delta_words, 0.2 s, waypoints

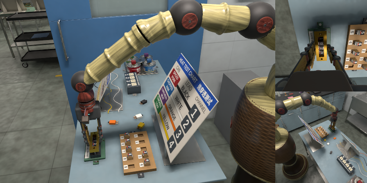R -211 645 672, 1 100 -1, 99 0 14, 37. Base. Camera 1566, -2 52 85, 100 4 0

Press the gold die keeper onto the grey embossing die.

R down 2 tipaway 0 close 11
